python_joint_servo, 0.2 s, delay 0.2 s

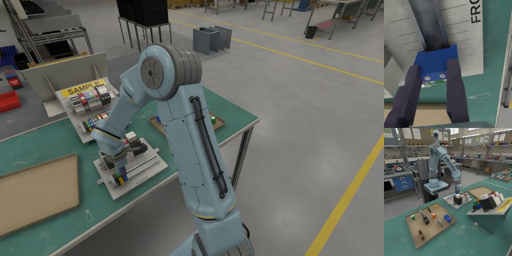R joints 18 32 35 118 -41 45 -66, 492 64 70, 0 0 -100, -100 0 0, 29. Torso joints 518. Base. Camera 5 131 653, 58 -48 -66, -63 -77 0
arm.servo_j([0.317, 0.562, 0.609, 2.060, -0.714, 0.779, -1.146])
arm.gripper.move(0.029)
torso.move(0.518)
base.move(0.000, 0.000, 0.000)

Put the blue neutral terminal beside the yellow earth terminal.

arm.servo_j([0.309, 0.567, 0.605, 2.060, -0.718, 0.773, -1.137])
arm.gripper.move(0.021)
